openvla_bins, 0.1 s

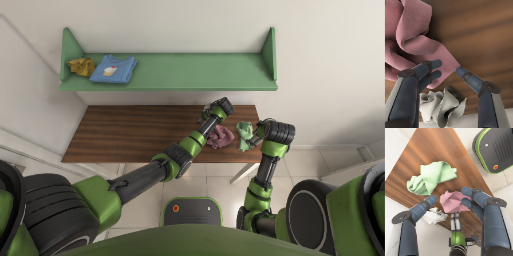R 305 45 721, -14 36 92, -58 73 -37, 46, tips 0 -32 146, 12 31 147, -12 31 147. L 88 -4 894, 0 53 85, -94 -30 18, 26, tips 0 22 145, 12 -21 147, -12 -21 146. Base. Camera 1591, 0 -52 -85

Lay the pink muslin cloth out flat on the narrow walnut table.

128 128 128 128 128 128 93 128 128 128 128 128 128 128 128 128 128 129 130 128 128 128 54 128 128 128 128 128 128 128 128 128 128 128 128
